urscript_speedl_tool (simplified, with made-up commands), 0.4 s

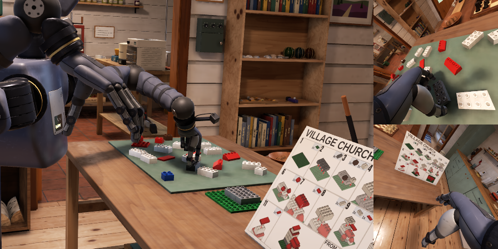R -134 187 851, 0 100 0, 100 0 -2, 96, tips 15 -12 123, 21 106 124, 4 106 125, -13 107 122, -28 104 102. L 47 457 1700, 0 100 0, -29 0 -96, 52, tips 15 -2 124, 15 -94 126, 6 -44 74, -10 -40 66, -22 -39 60. Base. Camera 1295, 1 19 98, 100 -5 0

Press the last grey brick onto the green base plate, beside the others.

right: speedl(in_tool([0.000, 0.000, 0.000, 0.00, 0.00, 0.00]), a=5)
right: rq_move(0)
right: set_thumb([0.000, 0.000, 0.000])
right: set_index([0.000, 0.000, 0.000])
right: set_middle([0.000, 0.000, 0.000])
right: set_ring([0.000, 0.000, 0.000])
right: set_little([0.000, 0.000, 0.000])
left: speedl(in_tool([0.000, 0.001, 0.022, 0.00, 0.00, 0.00]), a=5)
left: rq_move(140)
left: set_thumb([0.000, -0.018, 0.000])
left: set_index([0.000, 0.012, -0.001])
left: set_middle([0.000, 0.000, 0.000])
left: set_ring([0.000, 0.000, 0.000])
left: set_little([0.000, 0.000, 0.000])
set_base([0.000, 0.000, 0.000])
